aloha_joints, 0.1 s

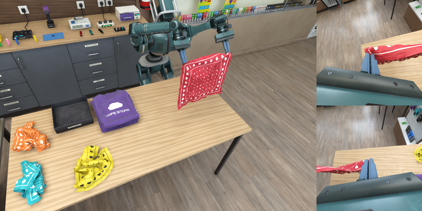R joints 135 22 -110 62 -81 73 31, 640 -163 487, 71 -1 -71, 9 -99 10, 2. L joints 129 25 -98 64 89 -78 13, 637 166 486, 71 0 -70, -33 -89 -33, 2. Torso joints 352. Base. Camera 1432 -750 1102, -61 34 -72, 43 90 6
[2.249, 0.428, -1.707, 1.123, 1.556, -1.359, 0.218, 0.02, 2.353, 0.381, -1.919, 1.082, -1.409, 1.270, 0.539, 0.02, 0.352, 0.000, 0.000, 0.000]

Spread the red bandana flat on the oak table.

[2.250, 0.428, -1.707, 1.123, 1.555, -1.359, 0.219, 0.00, 2.353, 0.381, -1.919, 1.082, -1.409, 1.269, 0.538, 0.00, 0.352, -0.002, 0.015, 0.000]
